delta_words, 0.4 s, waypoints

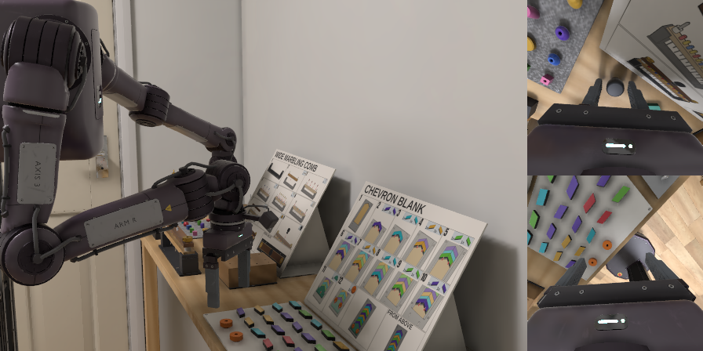R -68 419 1185, 0 100 0, -42 0 -91, 110. L -121 506 1912, 0 100 0, 75 0 -66, 47. Base. Camera 531, 0 17 99, 100 1 0

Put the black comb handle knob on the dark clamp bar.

L right 1 away 1 tipaway 0 close 40 B500500500
